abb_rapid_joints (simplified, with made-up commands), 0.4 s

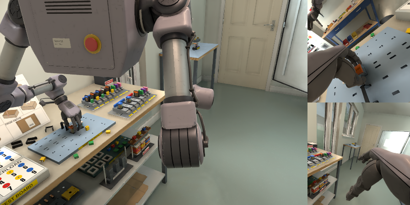R joints -46 11 139 17 -26 17, 316 -239 211, 45 38 -81, 89 -17 42, 96, tips 15 -12 123, 26 105 124, 5 106 125, -16 106 122, -40 102 103. L joints -19 33 107 68 -90 -97, 245 331 40, 0 0 -100, 25 97 0, 39, tips 15 -20 124, 23 -74 125, 5 -74 125, -11 -40 66, -27 -38 60. Torso joints 641. Base. Camera -593 -353 655, 86 26 -44, 27 -96 -3
T_ROB_R: MoveAbsJ [-45.8,11.4,138.7,17.2,-25.9,17.0], v10, fine, tool0;
T_ROB_R: g_MoveTo 96.0;
T_ROB_R: Set_thumb [15.0,-12.1,123.1];
T_ROB_R: Set_index [25.9,105.5,124.4];
T_ROB_R: Set_middle [5.0,106.4,125.3];
T_ROB_R: Set_ring [-16.1,106.2,121.7];
T_ROB_R: Set_little [-39.7,102.0,103.2];
T_ROB_L: MoveAbsJ [-18.8,33.4,107.1,68.3,-89.8,-96.7], v10, fine, tool0;
T_ROB_L: g_MoveTo 38.8;
T_ROB_L: Set_thumb [14.8,-20.0,124.2];
T_ROB_L: Set_index [22.9,-73.8,125.4];
T_ROB_L: Set_middle [5.0,-73.8,125.1];
T_ROB_L: Set_ring [-11.3,-40.1,66.1];
T_ROB_L: Set_little [-27.1,-38.0,60.0];
Set_torso [641.2];
Set_base [0.0,0.0,0.0];

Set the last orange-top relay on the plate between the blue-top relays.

T_ROB_R: Set_index [25.9,105.4,124.4];
T_ROB_R: Set_ring [-16.1,106.2,121.8];
T_ROB_L: g_MoveTo 25.4;
T_ROB_L: Set_thumb [14.9,-26.9,124.2];
T_ROB_L: Set_index [22.6,-65.8,125.4];
T_ROB_L: Set_middle [5.0,-66.1,125.1];
T_ROB_L: Set_ring [-11.3,-40.1,66.2];
Set_base [0.2,-0.2,0.0];
